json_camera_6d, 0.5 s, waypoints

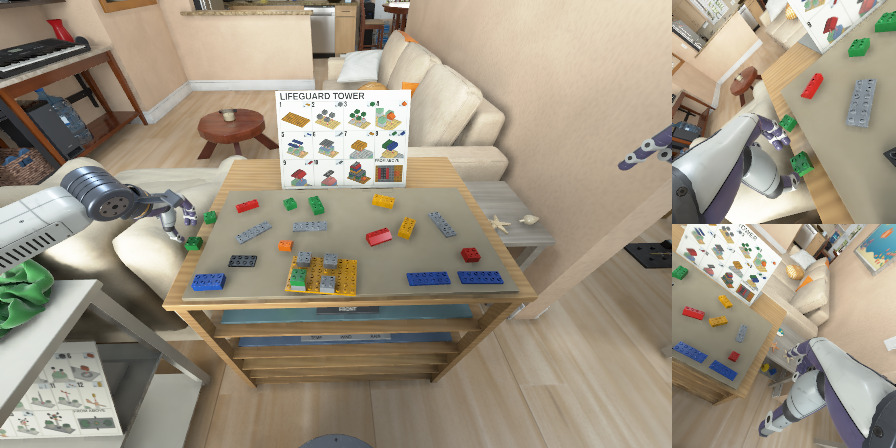R 420 -47 320, 0 71 71, 0 -71 71, 72, tips 15 -12 123, 15 105 124, 6 44 74, -10 40 66, -21 39 60. L -379 13 631, 0 70 71, 0 71 -70, 42, tips 15 -18 124, 23 -75 125, 6 -75 125, -10 -40 66, -21 -39 59. Base. Head 0 45. Camera 521, 0 -71 -71
{"right": {"position": [0.420, -0.047, 0.320], "rotation": [-1.000, -0.001, 0.000, 0.001, -0.707, 0.708], "gripper": 0.072, "thumb": [0.015, -0.012, 0.123], "index": [0.015, 0.105, 0.124], "middle": [0.006, 0.044, 0.074], "ring": [-0.010, 0.040, 0.066], "little": [-0.021, 0.039, 0.060]}, "left": {"position": [-0.379, 0.013, 0.631], "rotation": [1.000, -0.001, -0.003, -0.001, 0.711, -0.704], "gripper": 0.042, "thumb": [0.015, -0.018, 0.124], "index": [0.023, -0.075, 0.125], "middle": [0.006, -0.075, 0.125], "ring": [-0.010, -0.040, 0.066], "little": [-0.021, -0.039, 0.059]}, "base": [0.000, 0.000, 0.000], "head": [0.001, 0.785]}

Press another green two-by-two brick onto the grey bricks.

{"right": {"position": [0.421, -0.047, 0.320], "rotation": [-1.000, -0.001, 0.000, 0.001, -0.707, 0.708], "gripper": 0.072, "thumb": [0.015, -0.012, 0.123], "index": [0.016, 0.106, 0.124], "middle": [0.006, 0.043, 0.075], "ring": [-0.010, 0.040, 0.066], "little": [-0.021, 0.039, 0.060]}, "left": {"position": [-0.380, 0.022, 0.639], "rotation": [1.000, -0.006, 0.007, 0.010, 0.708, -0.707], "gripper": 0.043, "thumb": [0.015, -0.017, 0.124], "index": [0.023, -0.075, 0.125], "middle": [0.006, -0.076, 0.125], "ring": [-0.010, -0.040, 0.066], "little": [-0.021, -0.039, 0.059]}, "base": [0.000, 0.000, 0.000], "head": [0.001, 0.784]}
